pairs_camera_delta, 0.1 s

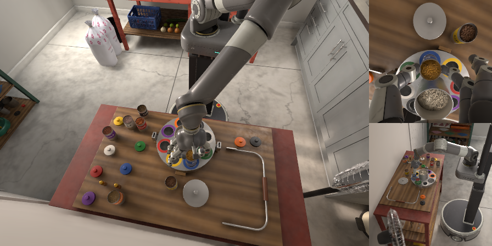R 29 138 721, 3 67 74, -100 8 -3, 42, tips 0 -34 175, 30 94 176, 0 31 177, -30 95 176. Base. Camera 834, -2 -50 -87

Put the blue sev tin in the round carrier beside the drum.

position x=+0 y=+7 z=+13 grip=-15 thumb thumb_x=+0 thumb_y=+27 thumb_z=-10 index index_x=+0 index_y=+0 index_z=+0 middle middle_x=+0 middle_y=-41 middle_z=-17 ring ring_x=+0 ring_y=+0 ring_z=+0 | base forward=+0 left=+0 turn_left=+0.0
